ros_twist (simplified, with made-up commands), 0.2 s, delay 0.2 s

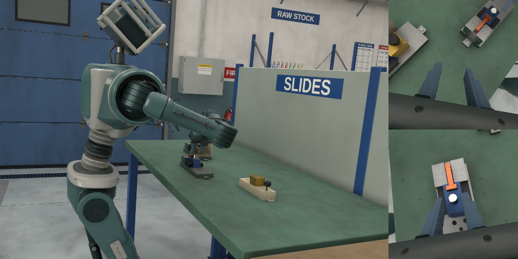R 421 143 94, -1 57 -82, 100 1 0, 29. L 394 375 153, 29 -50 -81, -86 -50 0, 36. Base. Camera -231 -1392 451, 38 91 -15, 93 -37 7

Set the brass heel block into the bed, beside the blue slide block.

right_twist: {linear: {x: 0.073, y: -0.201, z: 0.026}, angular: {x: 0.03, y: -0.01, z: -0.01}}
right_gripper: {position: 0.060}
left_twist: {linear: {x: 0.000, y: 0.000, z: 0.000}, angular: {x: 0.00, y: 0.00, z: 0.00}}
left_gripper: {position: 0.036}
cmd_vel: {linear: {x: 0.000, y: 0.000}, angular: {z: 0.00}}
